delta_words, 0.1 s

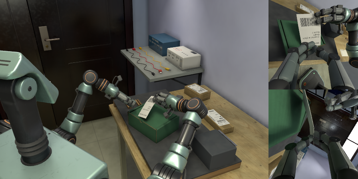R 96 556 932, -62 25 75, -51 -85 -14, 0, tips 0 -7 145, 12 6 147, -12 5 146. L -27 563 916, 81 57 -10, 21 -44 -87, 0, tips 0 5 145, 12 -4 147, -12 -4 146. Base. Camera 772, -1 47 88, 100 3 0

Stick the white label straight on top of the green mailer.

R right 7 down 8 away 1 tipaway 1 ccw 2 tipright 1t500509496i500490495m500491496 L right 2 down 2t500498499i500502499m500502499 B500500500
